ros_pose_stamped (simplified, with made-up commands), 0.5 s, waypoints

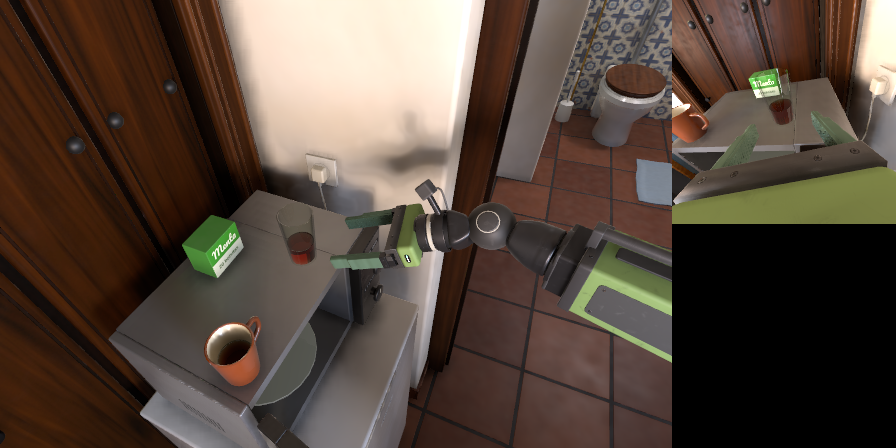R 651 453 321, 54 77 -34, 82 -58 0, 91. Camera 166 594 853, 70 -18 -69, -33 -94 -8
pose: {position: {x: 0.6508, y: 0.4527, z: 0.3210}, orientation: {x: -0.727, y: -0.376, z: -0.510, w: 0.263}}
gripper: {position: 0.0910}

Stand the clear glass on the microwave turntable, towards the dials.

pose: {position: {x: 0.6768, y: 0.4959, z: 0.3186}, orientation: {x: -0.727, y: -0.376, z: -0.511, w: 0.263}}
